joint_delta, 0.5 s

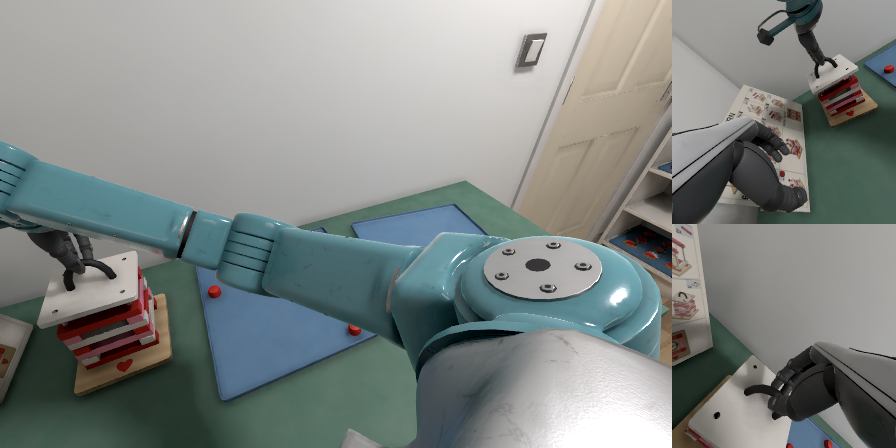R joints 74 11 -41 70 13 -101 58, 664 -185 202, 0 0 -100, 84 -54 0, 8, tips 16 34 125, 24 56 126, 6 57 126. L joints 74 24 -57 119 42 -107 61, 483 69 225, 0 0 -100, -99 16 0, 50, tips 15 -14 124, 21 -79 125, 4 -79 125. Torso joints 290. Base. Head -59 37. Camera 120 -74 559, 41 -68 -60, -86 -52 0

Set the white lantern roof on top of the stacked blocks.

R502498500492497501504492t501508498i499495499m501496498 L500500500500500500500499t500500500i500500500m500500500 B500500500 E501500
